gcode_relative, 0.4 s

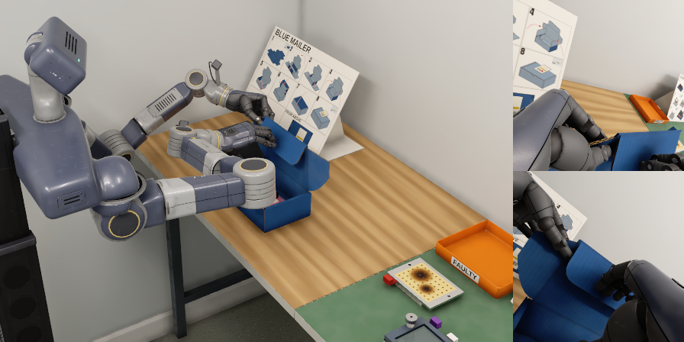R 568 25 155, 61 -4 -79, 79 -6 61, 68, tips 15 5 124, 21 88 125, 4 88 125, -13 89 122, -27 89 109. L 645 98 185, -7 -93 -37, -100 7 -1, 0, tips 14 -36 124, 17 -47 124, 4 -49 125, -13 -48 121, -28 -88 110. Base. Camera -377 -1495 1221, 45 72 -53, 85 -53 0

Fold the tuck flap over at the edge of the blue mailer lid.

T1 G91 G1 X-28.2 Y-22.7 Z37.3 A2.9 B2.7 C4.5 S47.5
T1 M100 (thumb) 0.0 10.7 0.5
T1 M100 (index) 0.0 -9.0 0.4
T1 M100 (middle) -0.1 -7.2 0.6
T1 M100 (ring) 0.0 -10.2 0.0
T1 M100 (little) 0.4 -9.7 0.8
T2 G91 G1 X0.4 Y0.6 Z-0.3
T2 M100 (thumb) -0.9 26.1 11.9
T2 M100 (index) -2.1 -11.8 5.1
T2 M100 (middle) -1.0 -4.6 3.0
T2 M100 (ring) -1.1 -4.2 1.1
